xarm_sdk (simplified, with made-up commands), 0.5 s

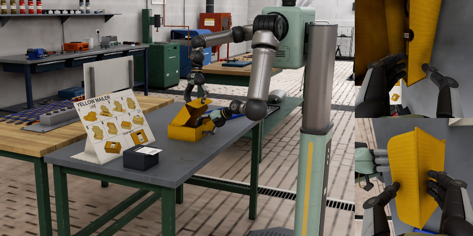R 517 26 195, -8 21 -97, 100 5 -7, 59, tips 0 -40 145, 23 37 147, 0 37 147, -23 37 147. L 450 80 67, 82 -1 -57, -57 -1 -82, 34, tips 0 26 145, 23 -25 147, 0 -25 146, -23 -25 146. Base. Camera -503 2035 661, 48 -85 -24, -87 -49 0
right.set_servo_cartesian([517.0, 26.3, 194.8, -175.8, -12.3, 92.1])
right.set_gripper_position(400)
right.move_thumb(0.0, -39.9, 144.8)
right.move_index(23.0, 37.5, 146.7)
right.move_middle(0.0, 37.2, 146.5)
right.move_ring(-23.0, 37.2, 146.8)
left.set_servo_cartesian([450.3, 80.5, 66.9, -124.9, -0.7, -90.3])
left.set_gripper_position(228)
left.move_thumb(0.0, 26.4, 145.0)
left.move_index(23.0, -24.9, 146.6)
left.move_middle(0.0, -25.2, 146.3)
left.move_ring(-23.0, -24.7, 146.4)
base.move(0.0, 0.0, 0.0)

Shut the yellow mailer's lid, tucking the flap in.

right.set_servo_cartesian([516.5, 26.2, 195.1, -176.0, -12.2, 92.1])
right.move_thumb(0.0, -39.2, 144.6)
right.move_index(23.0, 37.8, 146.7)
right.move_middle(0.0, 37.5, 146.6)
right.move_ring(-23.0, 37.5, 146.8)
left.set_servo_cartesian([457.0, 80.7, 54.1, -124.9, -0.7, -90.4])
left.set_gripper_position(136)
left.move_thumb(0.0, 18.1, 145.0)
left.move_index(23.0, -16.3, 146.6)
left.move_middle(0.0, -18.5, 146.3)
left.move_ring(-23.0, -16.4, 146.4)
base.move(-0.1, 0.1, 0.0)
